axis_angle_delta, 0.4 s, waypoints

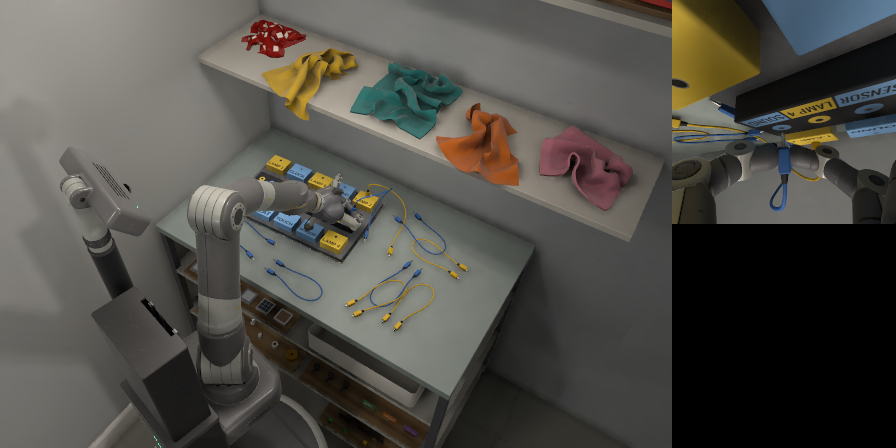R 669 168 61, 76 -14 -64, 27 96 10, 6, tips 0 -16 157, 30 122 159, 0 13 160, -30 127 155. Base. Camera -233 -691 1381, 46 48 -74, 73 -69 0

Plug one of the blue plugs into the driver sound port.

position: 0.0 0.0 -0.6; rotation: -0.81 0.58 -0.05 0.4; gripper: 0.0; thumb: 0.0 0.5 -0.2; index: 0.0 0.2 -0.2; middle: 0.0 -0.7 -0.4; ring: 0.0 0.0 0.0
base: 0.0 0.0 0.0
